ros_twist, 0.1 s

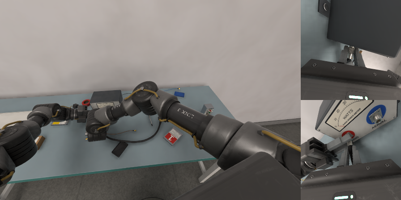R 650 98 52, 86 6 -51, -24 -83 -50, 11. L 688 91 51, 1 -92 -40, -11 -40 91, 19. Base. Head -22 43. Camera 126 -30 617, 68 -27 -68, -37 -93 0

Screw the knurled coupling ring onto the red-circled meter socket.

right_twist: {linear: {x: 0.000, y: 0.000, z: 0.000}, angular: {x: 0.00, y: 0.00, z: 0.00}}
right_gripper: {position: 0.000}
left_twist: {linear: {x: -0.001, y: -0.006, z: 0.000}, angular: {x: 0.96, y: -0.29, z: -0.09}}
left_gripper: {position: 0.012}
cmd_vel: {linear: {x: 0.000, y: 0.000}, angular: {z: 0.00}}
head: {pan: 0.00, tilt: 0.00}
